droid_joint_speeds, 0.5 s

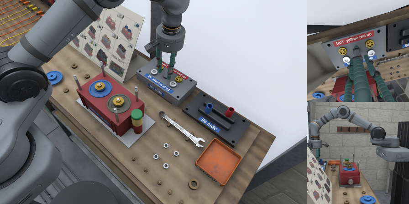R joints -28 41 53 72 -17 64 -57, 652 -30 961, 1 0 -100, 45 -89 0, 43. Torso joints 838. Base. Camera 155 -365 1560, 46 37 -81, 65 -76 2

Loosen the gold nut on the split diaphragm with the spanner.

[-0.21, 0.64, -0.15, 0.21, 0.03, -0.08, 1.27, 0.66, -0.002, 0.000, 0.000, 0.000]
